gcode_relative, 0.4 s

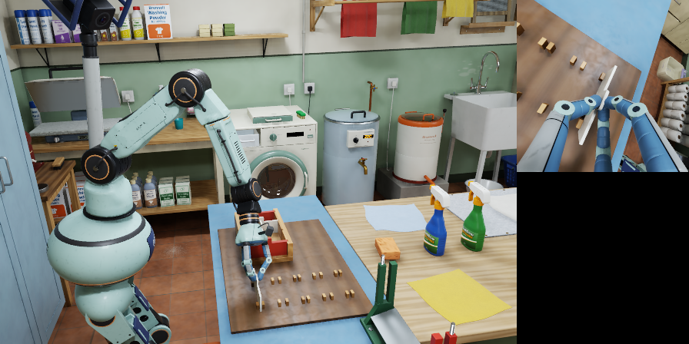R 375 -342 74, -7 -60 -80, -100 9 2, 2, tips 0 -11 147, 6 5 147, -6 5 146. Base. Camera 151 -1335 787, 22 91 -36, 97 -25 -3

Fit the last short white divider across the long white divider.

G91 G1 X-0.4 Y0.5 Z6.6 A0.0 B0.0 C0.0 S12.0
M100 (thumb) 0.0 4.6 -3.3
M100 (index) -5.1 -3.1 -4.8
M100 (middle) 4.9 -2.8 -4.1
